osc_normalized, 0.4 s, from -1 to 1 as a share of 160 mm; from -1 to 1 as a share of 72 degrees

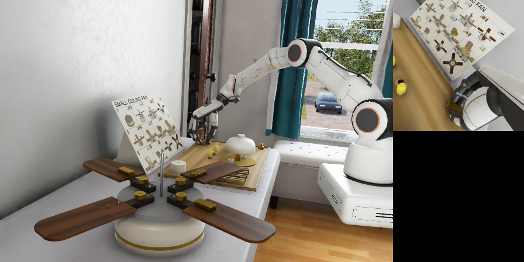R 607 -498 29, 0 1 -100, 97 23 0, 18, tips 22 46 176, 33 85 178, 9 85 177, -14 59 84, -31 58 76. Base. Camera 497 1046 432, 9 -97 -23, -99 -10 5

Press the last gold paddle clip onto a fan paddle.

[0.000, -0.001, 0.223, 0.000, 0.000, 0.000, 0.96, 0.000, 0.000, 0.000, 0.000, 0.000, 0.000, 0.000, 0.000, 0.000, 0.000, 0.000, 0.000, 0.000, 0.000, 0.000, 0.000, 0.000, 0.000]
